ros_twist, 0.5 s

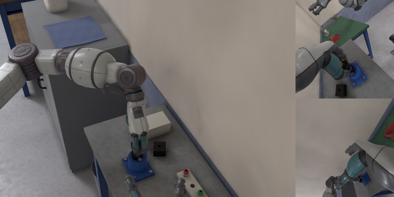R 692 -182 361, 23 96 17, 92 -16 -36, 119, tips 21 -14 152, 30 130 154, 6 130 155. L 747 150 139, 0 1 -100, 3 100 1, 33, tips 21 -30 153, 34 -84 155, 9 -83 154. Base. Camera 491 -685 1123, 25 71 -66, 94 -34 0

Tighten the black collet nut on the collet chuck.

right_twist: {linear: {x: 0.000, y: 0.000, z: 0.000}, angular: {x: 0.00, y: 0.00, z: 0.00}}
right_gripper: {position: 0.119}
right_thumb: {thumb_x: 0.000, thumb_y: 0.000, thumb_z: 0.000}
right_index: {index_x: 0.000, index_y: 0.000, index_z: 0.000}
right_middle: {middle_x: 0.000, middle_y: 0.000, middle_z: 0.000}
left_twist: {linear: {x: 0.000, y: -0.002, z: 0.000}, angular: {x: -0.01, y: -0.02, z: 1.01}}
left_gripper: {position: 0.042}
left_thumb: {thumb_x: 0.000, thumb_y: 0.016, thumb_z: 0.001}
left_index: {index_x: 0.000, index_y: -0.015, index_z: 0.001}
left_middle: {middle_x: 0.000, middle_y: -0.013, middle_z: 0.002}
cmd_vel: {linear: {x: 0.000, y: 0.000}, angular: {z: 0.000}}
